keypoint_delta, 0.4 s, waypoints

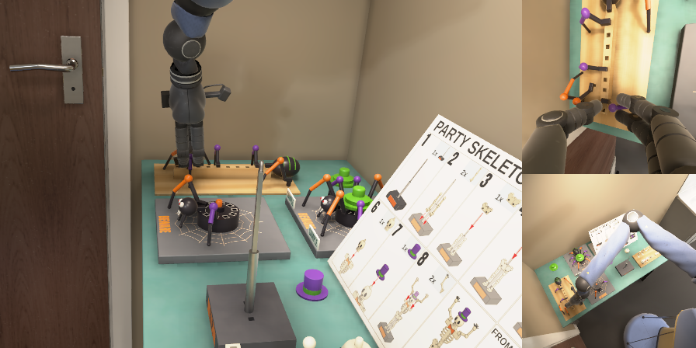R -120 400 1090, 2 94 35, 19 34 -92, 22, tips 0 -23 177, 15 21 178, -15 22 178. Base. Camera 1276, 3 37 93, 100 -8 0

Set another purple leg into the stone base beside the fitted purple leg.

R500501500502502491498496509t500505500i500494500m500495500 B500500500
